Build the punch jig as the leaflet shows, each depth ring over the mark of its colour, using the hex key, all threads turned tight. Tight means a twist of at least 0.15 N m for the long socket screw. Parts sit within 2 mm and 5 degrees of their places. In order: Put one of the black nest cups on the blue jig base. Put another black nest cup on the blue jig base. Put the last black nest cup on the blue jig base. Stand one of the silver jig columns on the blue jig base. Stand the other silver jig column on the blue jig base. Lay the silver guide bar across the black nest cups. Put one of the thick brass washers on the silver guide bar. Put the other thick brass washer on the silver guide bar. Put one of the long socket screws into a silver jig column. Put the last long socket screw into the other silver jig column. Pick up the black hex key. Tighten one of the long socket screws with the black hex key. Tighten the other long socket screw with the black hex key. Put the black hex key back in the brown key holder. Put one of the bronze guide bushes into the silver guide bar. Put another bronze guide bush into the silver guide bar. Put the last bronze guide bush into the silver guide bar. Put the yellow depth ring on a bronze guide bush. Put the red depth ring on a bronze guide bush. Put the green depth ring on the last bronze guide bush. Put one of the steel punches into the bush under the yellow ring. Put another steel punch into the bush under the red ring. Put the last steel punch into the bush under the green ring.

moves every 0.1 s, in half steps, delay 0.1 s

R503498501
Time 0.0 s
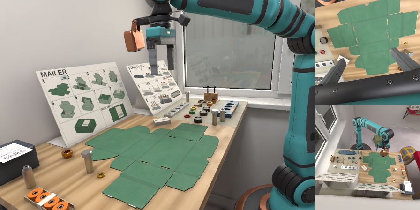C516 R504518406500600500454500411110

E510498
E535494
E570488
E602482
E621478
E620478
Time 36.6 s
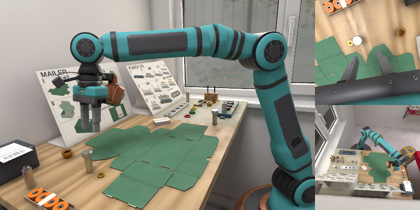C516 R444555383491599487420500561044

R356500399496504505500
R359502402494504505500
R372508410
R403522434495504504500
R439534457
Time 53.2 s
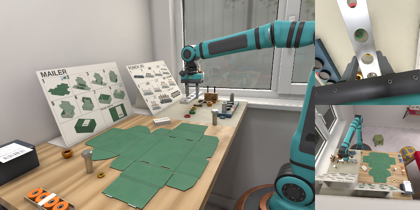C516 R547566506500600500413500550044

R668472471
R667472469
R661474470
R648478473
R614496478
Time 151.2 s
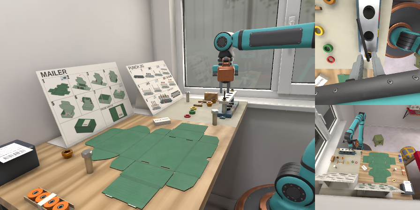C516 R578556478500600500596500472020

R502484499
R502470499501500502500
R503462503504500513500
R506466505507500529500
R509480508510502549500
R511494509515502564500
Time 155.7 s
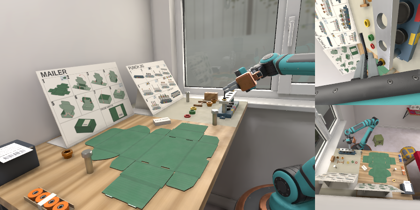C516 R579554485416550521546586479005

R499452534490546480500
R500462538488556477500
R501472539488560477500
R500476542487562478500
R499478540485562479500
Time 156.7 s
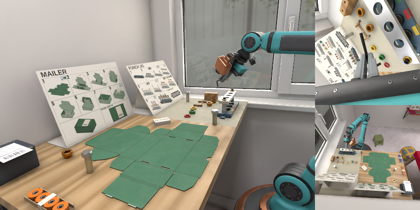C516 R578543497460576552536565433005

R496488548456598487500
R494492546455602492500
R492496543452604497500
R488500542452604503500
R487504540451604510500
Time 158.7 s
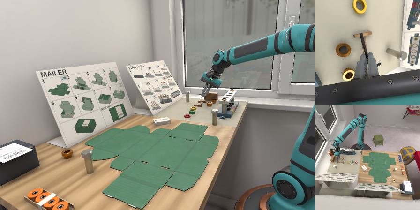C516 R563573533458588521421453539005

hold
hold
R501500497
R501498497500500500500
hold
hold
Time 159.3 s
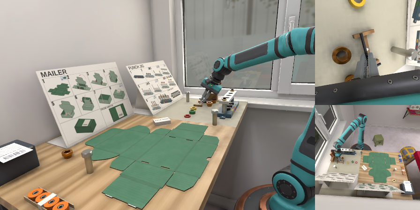C516 R563579534457587525424450542005

R501504497
R501508497
R500512496503502501500
R500512496
hold
R501504497
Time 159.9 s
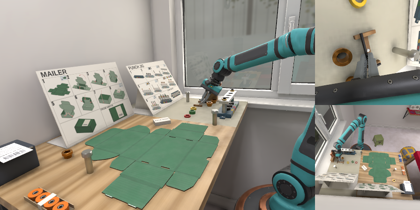C516 R563581534457587526424450542005

hold
R502500499
hold
hold
R502500499502500499510
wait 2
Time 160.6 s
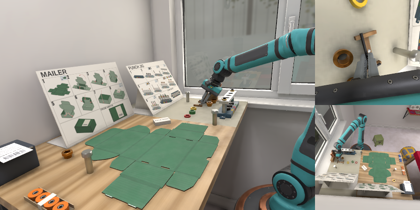C516 R563581533457586526425450543009

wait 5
R501496497
hold
hold
hold
R508484493
R515470489
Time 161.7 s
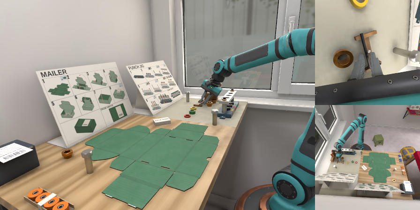C516 R563581533457586526425450542015

R525452491497500495500
R532444496490500487500
R549448509480500468500
R565456521470500450540
R578462529463500438540
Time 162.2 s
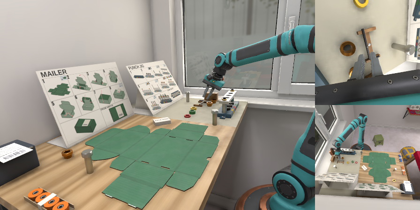C516 R568573533464591522421458545015

R582468532461500435540
R569486525468502447540
R548504516478500462540
R527512508487500477540
R514510501
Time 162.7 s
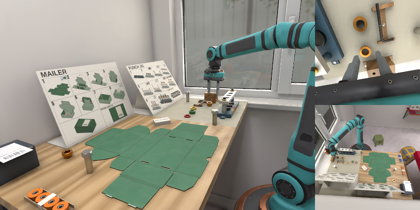C516 R580570538497600502413496549050

hold
hold
hold
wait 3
R501518497
R500538496
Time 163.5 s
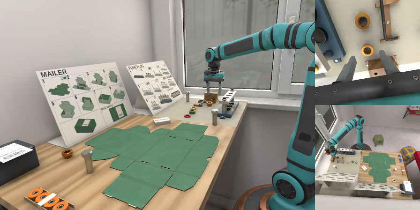C516 R582571538500600500413500549057

R500552496
R500552496
R501538497
hold
hold
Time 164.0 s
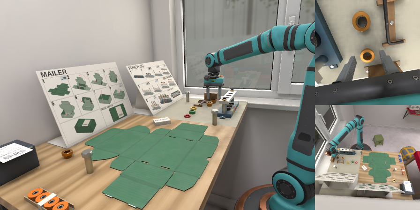C516 R581579538500600500413501549057

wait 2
R501498497500500500460
R501498497500500500460
R501498497500500500460
hold
R502496499500500500460
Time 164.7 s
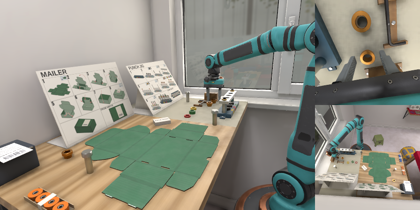C516 R581581537500600500413501549051

R502496499500500500466
hold
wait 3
R499478498
R500456496
R500426484
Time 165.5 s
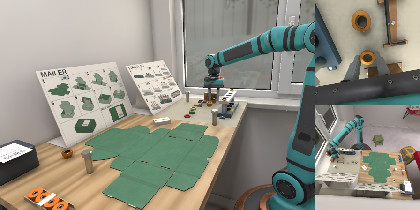C516 R581580538501600500413501549034

R504404466
R505388435
R504382406
R506398377
R507418354
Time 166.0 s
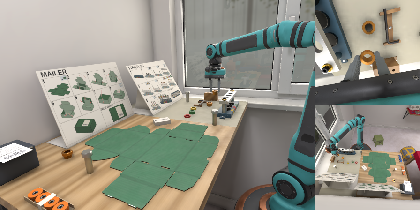C516 R582566533500600500413501549034

R508448339
R508472332
R508490337
R508504348
R508520385
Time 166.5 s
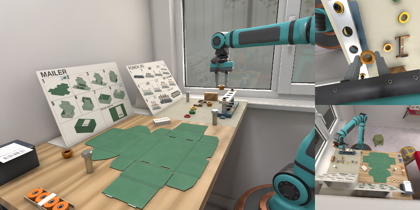C516 R582554505501600500413500549034

R505532424
R503532461
hold
hold
hold
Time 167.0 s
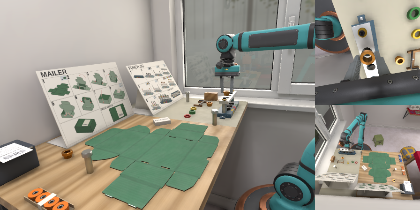C516 R583558487501600500413501549034

hold
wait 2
R502502499
R502508499
R502512499
R502516499
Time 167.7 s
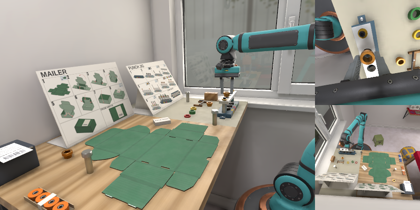C516 R583559487501600500413501549034

R502516499
R500518500
R500516500
R502516499
hold
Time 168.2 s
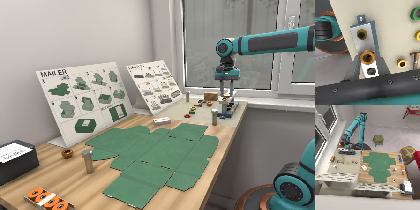C516 R583563487501600500413501549034

R502506499
hold
hold
R502500499500500500515
hold
hold
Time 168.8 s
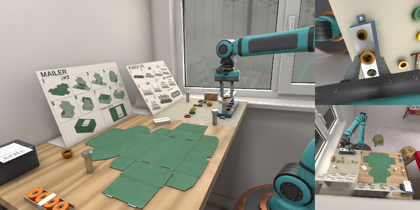C516 R583564487500600500413501549044

hold
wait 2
R501478502
R498460508
R489442534
R478440567
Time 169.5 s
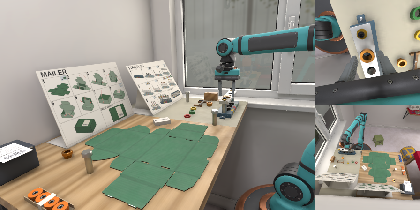C516 R583561487500600500413501549049

R463456606
R453476637500500500494
R448500651
R450520650
R459554619503502501500
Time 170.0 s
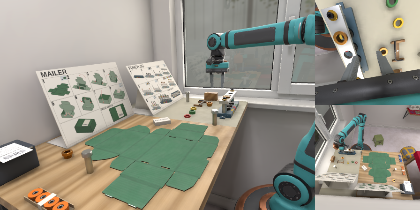C516 R576555508501600499413501549043

R473584582
R486594545
R495582519
R499554505
hold
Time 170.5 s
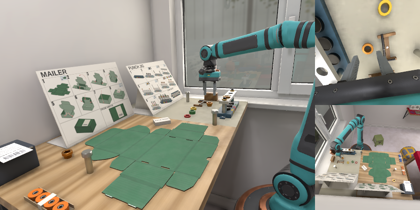C516 R571569522500600500413500550043

hold
hold
hold
hold
R501518497
R501536497498498501500
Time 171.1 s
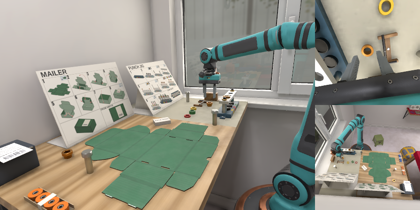C516 R571571522500600500413500550043

R501552497
R499552498
R502538499500500500500
R502522499
R502508499
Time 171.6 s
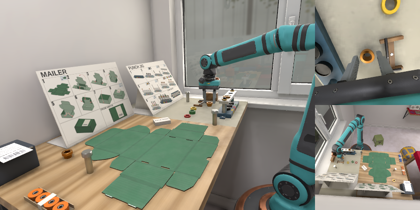C516 R571580522500600499413500549043

hold
hold
R501498497500500500460
R501498497500500500460
R501498497500500500461
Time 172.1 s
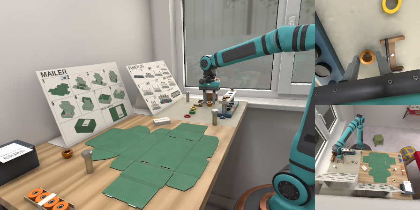C516 R571581522500600500413500549034

hold
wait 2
R502476499
R502452499
R502416499
R504390495
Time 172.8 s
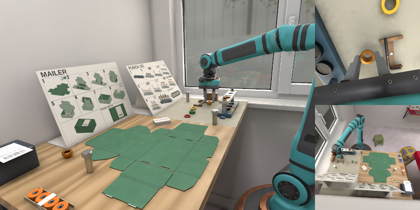C516 R571579522500600500413500549034

R512374484
R527372466
R554398433
R578432403
R592468383
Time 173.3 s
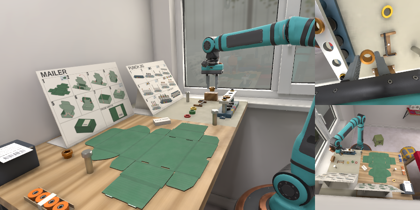C516 R575556517500600500413500549034

R592492383
R572514408
R547530441
R524530470
hold
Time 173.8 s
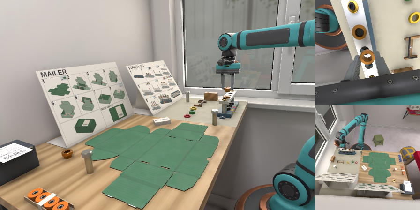C516 R589556500500600500413500549034

hold
hold
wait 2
R503502501
R503508501
R503512501
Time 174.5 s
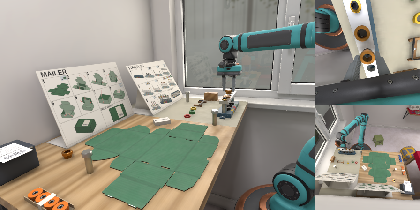C516 R590559498500600500413500549034

R502514499
R502516499
R502516499
R502516499
R502516499
